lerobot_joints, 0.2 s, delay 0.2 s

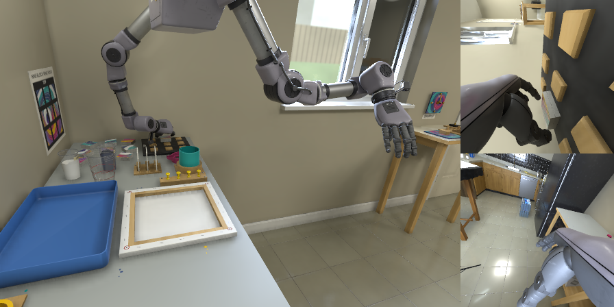R joints 29 2 67 -36 -97 119, 557 -412 251, 28 -10 -95, -47 -88 -5, 96, tips 15 -12 123, 26 105 124, 5 106 125, -16 106 122, -40 102 103. L joints -52 15 64 -116 -54 111, 0 474 47, 3 83 -56, -99 -4 -11, 41, tips 15 -8 124, 24 -85 126, 5 -44 64, -12 -42 57, -28 -40 52. Torso joints 782. Base. Camera -204 -852 474, 39 84 -37, 92 -39 6
{"right_j1.pos": 29.1, "right_j2.pos": 2.5, "right_j3.pos": 66.6, "right_j4.pos": -35.8, "right_j5.pos": -97.4, "right_j6.pos": 118.9, "right_grip.pos": 100, "right_thumb_x.pos": 15.0, "right_thumb_y.pos": -12.0, "right_thumb_z.pos": 123.1, "right_index_x.pos": 25.9, "right_index_y.pos": 105.4, "right_index_z.pos": 124.4, "right_middle_x.pos": 5.0, "right_middle_y.pos": 106.3, "right_middle_z.pos": 125.3, "right_ring_x.pos": -16.1, "right_ring_y.pos": 106.2, "right_ring_z.pos": 121.7, "right_little_x.pos": -39.7, "right_little_y.pos": 102.0, "right_little_z.pos": 103.2, "left_j1.pos": -51.7, "left_j2.pos": 15.4, "left_j3.pos": 64.3, "left_j4.pos": -115.8, "left_j5.pos": -53.8, "left_j6.pos": 110.9, "left_grip.pos": 43, "left_thumb_x.pos": 14.6, "left_thumb_y.pos": -8.3, "left_thumb_z.pos": 124.4, "left_index_x.pos": 24.0, "left_index_y.pos": -85.3, "left_index_z.pos": 125.9, "left_middle_x.pos": 5.0, "left_middle_y.pos": -44.1, "left_middle_z.pos": 64.4, "left_ring_x.pos": -11.7, "left_ring_y.pos": -42.3, "left_ring_z.pos": 56.8, "left_little_x.pos": -27.6, "left_little_y.pos": -39.6, "left_little_z.pos": 51.6, "t1.pos": 782.0, "forward.pos": 0.0, "left.pos": 0.0, "turn_left.pos": 0.0}

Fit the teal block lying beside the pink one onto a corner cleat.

{"right_j1.pos": 29.1, "right_j2.pos": 2.5, "right_j3.pos": 66.6, "right_j4.pos": -35.8, "right_j5.pos": -97.4, "right_j6.pos": 118.9, "right_grip.pos": 100, "right_thumb_x.pos": 15.0, "right_thumb_y.pos": -12.0, "right_thumb_z.pos": 123.1, "right_index_x.pos": 25.9, "right_index_y.pos": 105.4, "right_index_z.pos": 124.4, "right_middle_x.pos": 5.0, "right_middle_y.pos": 106.3, "right_middle_z.pos": 125.3, "right_ring_x.pos": -16.1, "right_ring_y.pos": 106.2, "right_ring_z.pos": 121.8, "right_little_x.pos": -39.7, "right_little_y.pos": 102.0, "right_little_z.pos": 103.2, "left_j1.pos": -56.4, "left_j2.pos": 12.9, "left_j3.pos": 72.0, "left_j4.pos": -101.0, "left_j5.pos": -56.7, "left_j6.pos": 103.4, "left_grip.pos": 46, "left_thumb_x.pos": 14.6, "left_thumb_y.pos": -5.6, "left_thumb_z.pos": 124.3, "left_index_x.pos": 23.6, "left_index_y.pos": -87.5, "left_index_z.pos": 125.9, "left_middle_x.pos": 5.0, "left_middle_y.pos": -43.2, "left_middle_z.pos": 73.3, "left_ring_x.pos": -11.5, "left_ring_y.pos": -39.9, "left_ring_z.pos": 65.5, "left_little_x.pos": -27.4, "left_little_y.pos": -37.9, "left_little_z.pos": 58.7, "t1.pos": 782.0, "forward.pos": 0.0, "left.pos": 0.1, "turn_left.pos": 0.0}
